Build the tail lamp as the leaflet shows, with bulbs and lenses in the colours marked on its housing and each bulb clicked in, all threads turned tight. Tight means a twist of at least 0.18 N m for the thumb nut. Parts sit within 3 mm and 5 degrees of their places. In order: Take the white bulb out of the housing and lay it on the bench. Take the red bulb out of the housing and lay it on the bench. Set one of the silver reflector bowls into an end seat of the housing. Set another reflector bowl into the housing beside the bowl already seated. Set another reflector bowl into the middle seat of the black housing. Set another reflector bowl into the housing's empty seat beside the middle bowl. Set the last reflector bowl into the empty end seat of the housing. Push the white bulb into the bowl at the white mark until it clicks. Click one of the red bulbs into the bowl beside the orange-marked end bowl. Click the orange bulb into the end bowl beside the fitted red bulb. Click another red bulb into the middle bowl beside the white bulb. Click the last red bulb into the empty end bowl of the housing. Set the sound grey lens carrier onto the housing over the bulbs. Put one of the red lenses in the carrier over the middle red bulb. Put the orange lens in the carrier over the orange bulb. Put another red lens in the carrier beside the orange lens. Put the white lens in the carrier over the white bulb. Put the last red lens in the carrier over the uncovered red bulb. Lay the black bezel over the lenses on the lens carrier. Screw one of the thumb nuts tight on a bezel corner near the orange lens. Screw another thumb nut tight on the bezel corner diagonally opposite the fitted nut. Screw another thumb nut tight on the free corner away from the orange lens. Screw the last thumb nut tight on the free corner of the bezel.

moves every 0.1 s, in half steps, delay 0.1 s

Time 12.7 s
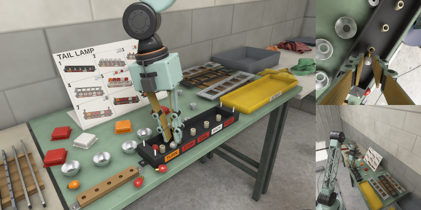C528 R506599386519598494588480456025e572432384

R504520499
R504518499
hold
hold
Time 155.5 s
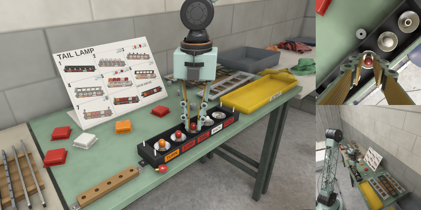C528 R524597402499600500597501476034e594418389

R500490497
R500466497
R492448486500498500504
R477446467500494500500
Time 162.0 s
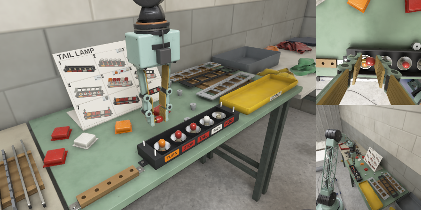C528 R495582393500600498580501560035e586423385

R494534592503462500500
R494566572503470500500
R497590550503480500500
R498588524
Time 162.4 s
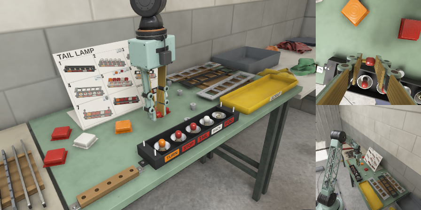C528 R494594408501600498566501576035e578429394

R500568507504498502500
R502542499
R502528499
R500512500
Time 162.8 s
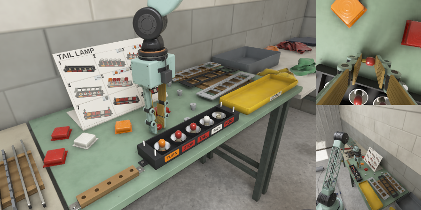C528 R494605410500600500565500576035e572433394

hold
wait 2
R500500500500500500515
hold
hold
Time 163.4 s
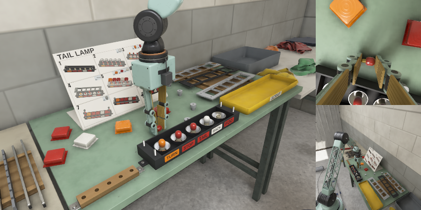C528 R494605410500600500565500576035e572433395

hold
hold
hold
R500484500
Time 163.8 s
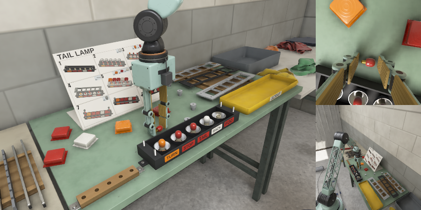C528 R494605410500600500565500576050e572433395

R500458500
R502434499499506498500
R503430500495514494500
R502446503489524488500
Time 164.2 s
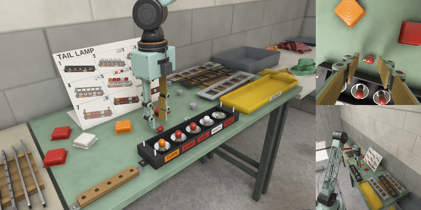C528 R494594409501600499568500573050e578429394

R502468503485530486500
R502490503485534486500
R504498502483536488500
R502502503482536489500
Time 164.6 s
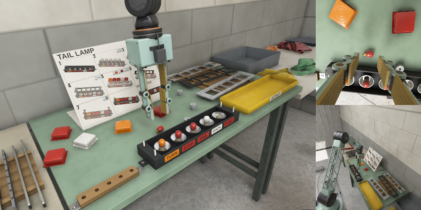C528 R495589410508599488583500555050e577431399

R502502503480536490500
R502502503480536490500
R504500505480534493500
R502500503481534494500
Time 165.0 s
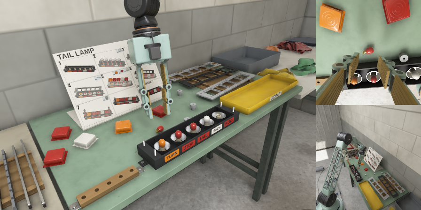C528 R495590411509596472595500532050e574434406

R502500503479536496500
R502500503478536497500
R504500505479534498500
R504500502479534498500
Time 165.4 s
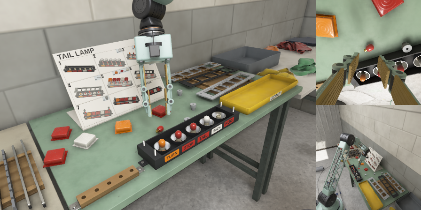C528 R496589411502590456600500504050e576435414

R502502503478536501500
R502500503480536503500
R502498503480536503500
R502498503478534504500
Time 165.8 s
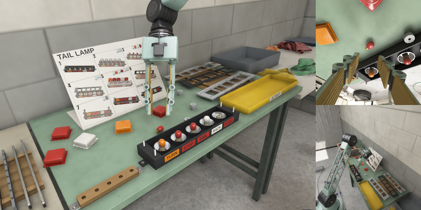C528 R496589412490584446598500482050e579435421

R502500506479534506500
R504500505480534507503
R504500502482536509500
R502500503483536510500
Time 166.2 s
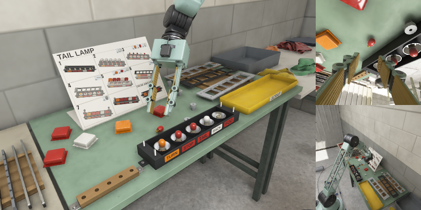C528 R496589413472574440591500458053e584434427

R502500503483534510500
R501510504484530509500
R502528503489524508500
R501534502494514505500
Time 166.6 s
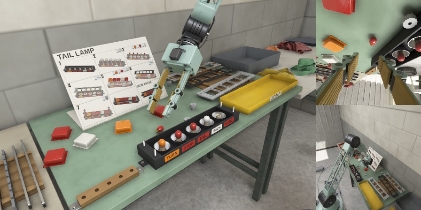C528 R497592413454565440579500439053e586434431

R500520500497506502500
hold
hold
hold
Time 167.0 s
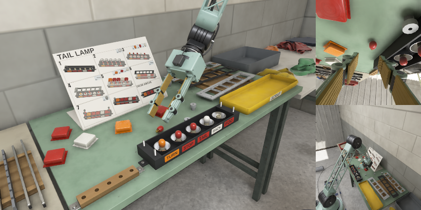C528 R497594413451564441577500437053e584436433

R500500500
hold
R500498500
hold
hold
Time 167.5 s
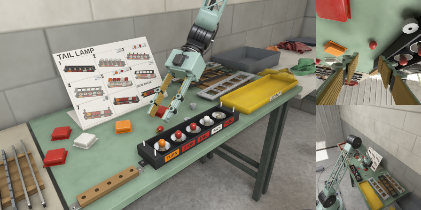C528 R497594413451564441577500437053e584436433

hold
R505512496500498500487
R508526494500494500485
R506534495
R503534498
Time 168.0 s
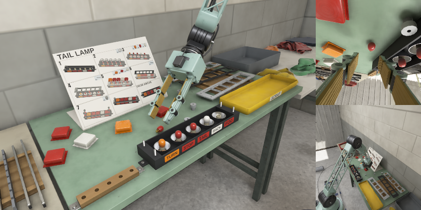C528 R498598412453564439579500439041e582439434

R503532498
R502528499
R500518500
R500512500
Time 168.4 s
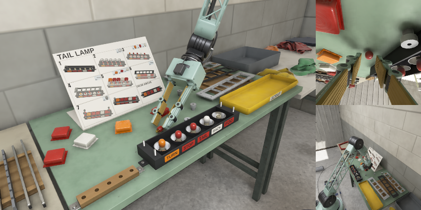C528 R498604412453564439579500439038e578442437

R500506500
hold
hold
R500498500500500500477
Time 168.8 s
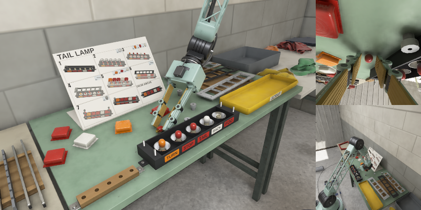C528 R498605412453564439579500439038e578443437

hold
R500500500
hold
hold
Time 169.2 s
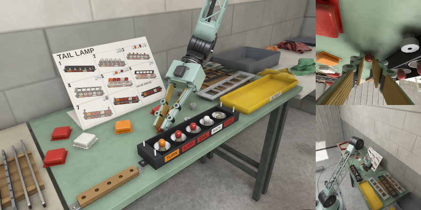C528 R498605412453564439579500439020e578443437

hold
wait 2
R501474502502500499500
R504444502503500498500
R516420501510498493500
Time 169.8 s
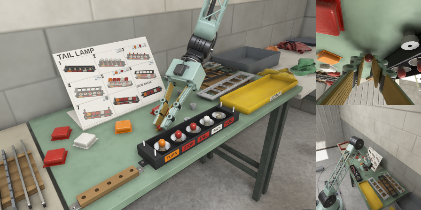C528 R499597413453565441579501439020e582439434

R521422502516498488500
R531440501523498480500
R538464504527500477500
R541484504531500474500
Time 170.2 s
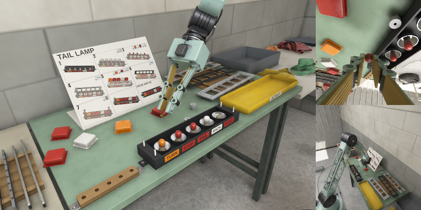C528 R505587413461577450579500439020e595424421

R542494506531500474500
R542502506532500473500
R545504506534498472500
R544502505535498473500
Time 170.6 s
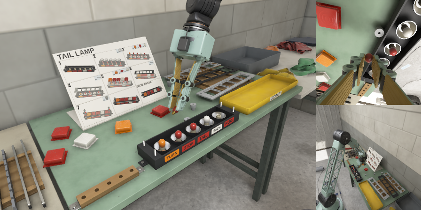C528 R514586414475592468579500439020e602418408

R542502506535500473500
R542500506534500472500
R545502506534500472500
R545502506534500472500
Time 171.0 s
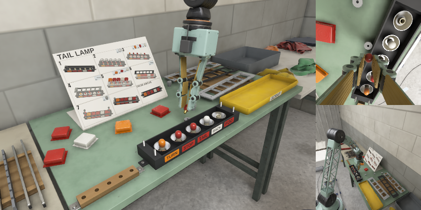C528 R523586415492599490579500439020e604415398

R544502505534500472500
R542500506534500472500
R543502507534500472500
R545500506534500472500
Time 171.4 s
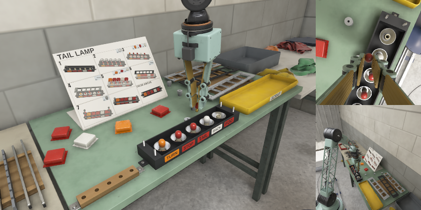C528 R532586417509599513579500439020e601415390

R545502506534500472500
R545500506534500472500
R545502506534500472500
R545506506534500472500
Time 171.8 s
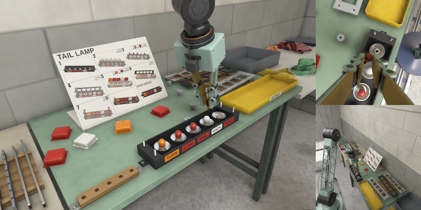C528 R542586418528589537579501439020e594418382

R542516506532500473500
R531534504526500478500
R521548502518500484500
R511538502
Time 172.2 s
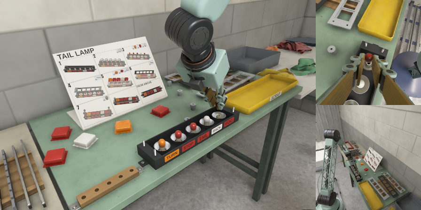C528 R547592419538578550579501439020e579427376

hold
R503498500498500501500
hold
R500502500
